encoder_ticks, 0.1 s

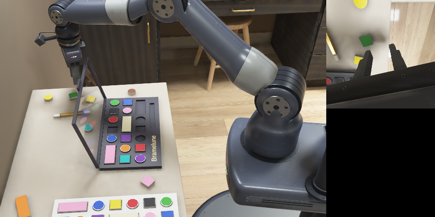R joints 15 60 41 1 79 -44, 667 -160 56, 1 1 -100, 48 -88 -1, 37. Torso joints 409. Base. Camera 252 829 781, 10 -76 -64, -99 -13 -1
2220,2731,2510,2059,2946,1550,37,409,0,0,2048

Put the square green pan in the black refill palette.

2187,2732,2517,2046,2941,1568,37,409,0,0,2048
